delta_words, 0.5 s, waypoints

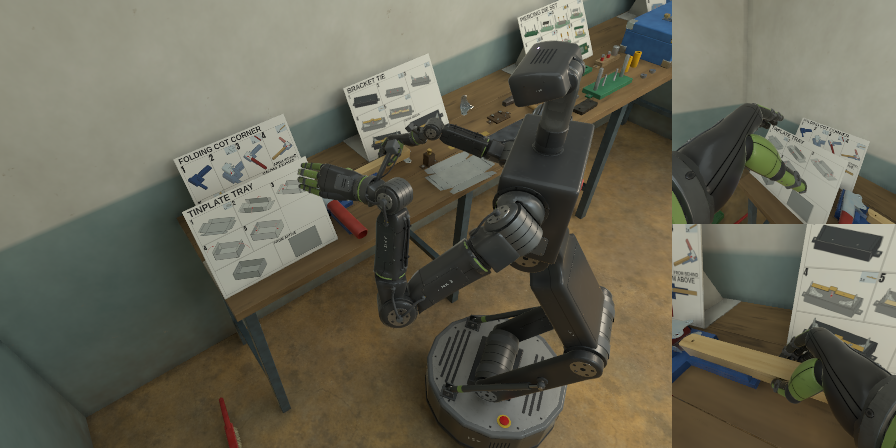R 83 1120 1462, -54 79 -30, -57 -7 82, 29, tips 15 24 124, 20 68 125, 4 68 125, -13 67 122, -28 66 109. L -91 724 907, -31 55 78, 90 43 5, 96, tips 15 12 123, 21 -106 124, 4 -106 125, -13 -107 122, -28 -104 102. Base. Camera 1172, -7 70 71, 100 9 0

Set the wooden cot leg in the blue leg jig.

R left 26 down 3 near 17 tipaway 0 close 14t500532488i501483495m500491498r501496499l501498500 L right 0 B500500500
